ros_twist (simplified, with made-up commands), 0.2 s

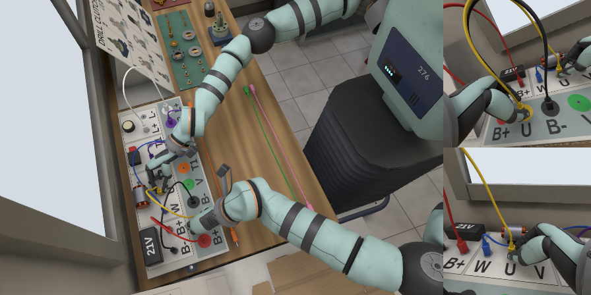R 752 16 48, 19 67 -72, 97 -25 2, 0, tips 13 33 104, 13 50 106, 5 38 53. L 680 123 62, 14 -35 -93, -93 -37 0, 11, tips 13 -22 105, 13 -56 105, 6 -36 62. Base. Camera 649 290 746, -11 -44 -89, -95 30 -3

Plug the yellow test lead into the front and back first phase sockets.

right_twist: {linear: {x: 0.000, y: 0.000, z: 0.000}, angular: {x: 0.00, y: 0.00, z: 0.00}}
right_gripper: {position: 0.000}
right_thumb: {thumb_x: 0.000, thumb_y: 0.000, thumb_z: 0.000}
right_index: {index_x: 0.000, index_y: 0.000, index_z: 0.000}
right_middle: {middle_x: 0.000, middle_y: 0.000, middle_z: 0.000}
left_twist: {linear: {x: 0.001, y: 0.000, z: 0.009}, angular: {x: 0.00, y: 0.00, z: 0.00}}
left_gripper: {position: 0.011}
left_thumb: {thumb_x: 0.000, thumb_y: 0.000, thumb_z: 0.000}
left_index: {index_x: 0.000, index_y: 0.000, index_z: 0.000}
left_middle: {middle_x: 0.000, middle_y: 0.000, middle_z: 0.000}
cmd_vel: {linear: {x: 0.000, y: 0.000}, angular: {z: 0.00}}
